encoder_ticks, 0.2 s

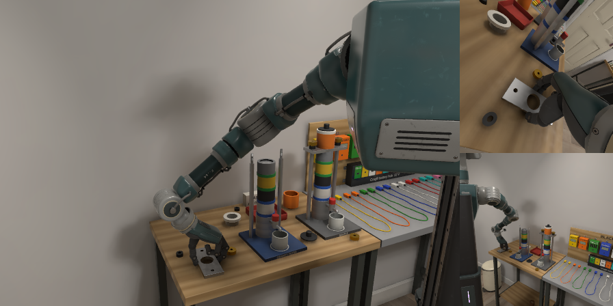R joints 54 32 -96 64 -106 92 4, 437 -257 14, 0 0 -100, -83 -55 0, 51, tips 15 13 124, 24 78 125, 7 78 125, -10 41 63, -21 39 57. Torso joints 857. Base. Camera 169 578 595, 22 -93 -29, -97 -23 -1
2663,2417,958,2771,839,3091,2099,51,15,13,124,24,78,125,7,78,125,-10,41,63,-21,39,57,857,0,0,2048

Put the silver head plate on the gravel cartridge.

2666,2423,959,2783,840,3095,2103,35,17,39,119,23,63,123,5,64,122,-10,41,60,-21,39,55,857,0,0,2048
